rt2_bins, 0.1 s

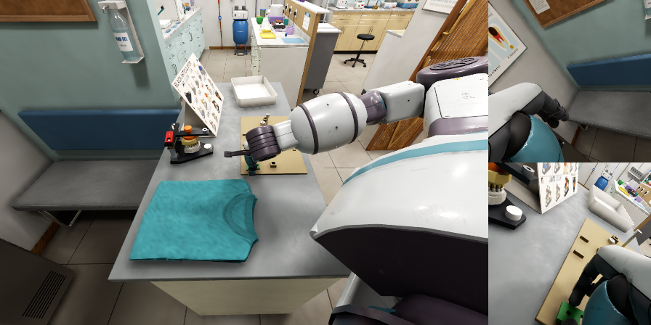R 497 -450 24, 1 -1 -100, 70 -71 1, 10, tips 24 36 133, 26 76 136, 9 55 80. L 721 175 466, 1 0 -100, -100 0 -1, 119, tips 22 14 152, 30 -130 154, 6 -130 154. Base. Head -47 45. Camera 168 -59 571, 48 -51 -71, -73 -68 0

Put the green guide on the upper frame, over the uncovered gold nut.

0 131 130 139 129 129 132 255 128 128 128 128 128 128 128 128 128 128 128 128 128 128 128 0 128 128 128 128 128 128 128 128 128 128 128 128 128 128
